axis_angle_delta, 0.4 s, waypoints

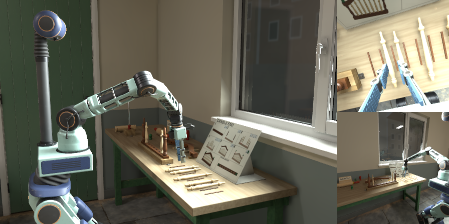R 613 86 79, 14 1 -99, 1 -100 0, 29. Base. Camera -91 -1441 592, 38 92 -15, 93 -38 0

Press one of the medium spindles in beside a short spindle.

position: 1.5 -3.0 -0.9; rotation: -0.05 1.00 -0.01 8.2
base: 0.0 0.0 0.0
